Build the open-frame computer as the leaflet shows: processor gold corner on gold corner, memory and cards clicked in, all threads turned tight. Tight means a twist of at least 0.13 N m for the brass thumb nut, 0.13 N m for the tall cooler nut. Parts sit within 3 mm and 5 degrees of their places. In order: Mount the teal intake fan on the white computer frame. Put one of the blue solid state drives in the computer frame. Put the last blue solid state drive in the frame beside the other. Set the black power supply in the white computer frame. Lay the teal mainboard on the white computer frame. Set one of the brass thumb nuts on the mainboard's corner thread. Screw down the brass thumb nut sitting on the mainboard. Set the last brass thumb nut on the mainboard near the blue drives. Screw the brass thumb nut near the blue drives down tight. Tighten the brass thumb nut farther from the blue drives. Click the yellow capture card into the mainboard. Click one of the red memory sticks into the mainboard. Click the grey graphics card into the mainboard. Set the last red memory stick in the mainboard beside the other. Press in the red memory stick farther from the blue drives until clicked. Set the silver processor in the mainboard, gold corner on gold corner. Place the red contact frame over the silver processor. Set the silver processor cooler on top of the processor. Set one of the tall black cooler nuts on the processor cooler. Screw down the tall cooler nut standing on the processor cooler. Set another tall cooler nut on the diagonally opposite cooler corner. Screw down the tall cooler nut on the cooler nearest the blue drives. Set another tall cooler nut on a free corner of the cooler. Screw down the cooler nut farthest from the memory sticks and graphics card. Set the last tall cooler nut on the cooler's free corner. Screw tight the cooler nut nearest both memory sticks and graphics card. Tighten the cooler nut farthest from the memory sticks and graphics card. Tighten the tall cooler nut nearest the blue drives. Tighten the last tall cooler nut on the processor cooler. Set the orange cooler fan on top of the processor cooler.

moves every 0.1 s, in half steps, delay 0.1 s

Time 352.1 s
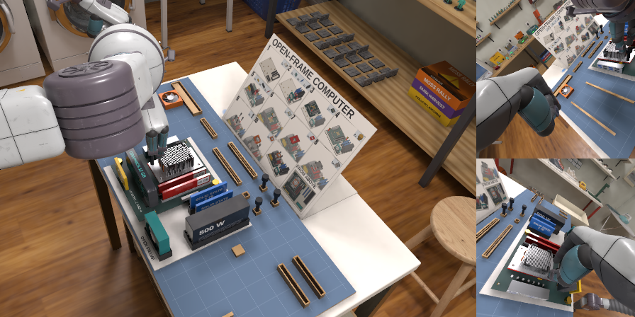C548 R463704437500600499537499407008t522538653i523578655m509554593e459603361 L426686509499600501400499491000t530446600i526440654m508446593e294603539

R501482502t500495500i500505500
R506464500
R520448496500496500500i499502500
R543444491500492500500
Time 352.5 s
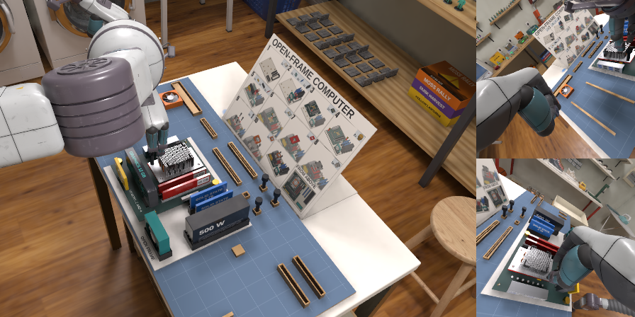C548 R464699437500600499537499407015t521533653i523583655m509554593e459599360 L426686509499600501400499490000t530446600i526440654m508446593e294603539

R575464486500486500500
R605488482500482500500
R627504479500478500500
R639508476500476500500e506500471
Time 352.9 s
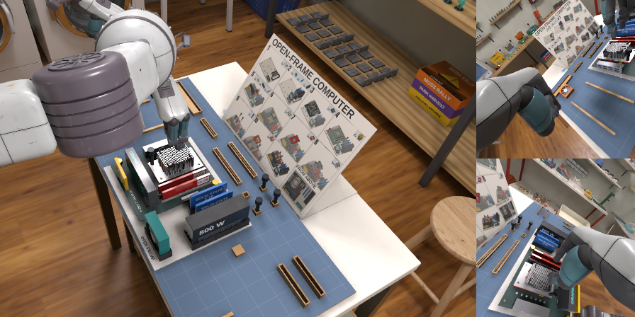C548 R478692435500600499545499411015t521533653i523583655m509554593e460596355 L425686509499600501400500490000t530446600i526440654m508446593e293603539

R643510475502476499500e506502477
R641508477501474498500
R637508477501474498500
R629508477501476498500
